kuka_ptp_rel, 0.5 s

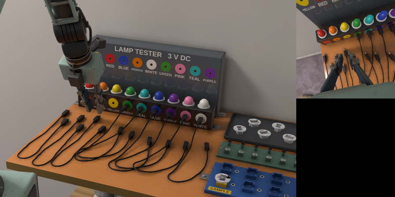R joints 7 45 0 101 -19 10 25, 643 -83 59, 41 -10 -91, -24 -97 0, 22. Torso joints 377. Camera -472 -319 610, 90 7 -42, 9 -100 2

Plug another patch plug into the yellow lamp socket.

PTP_REL {A1 -0.64, A2 3.25, A3 -0.73, A4 -1.96, A5 0.12, A6 -1.29, A7 0.30}
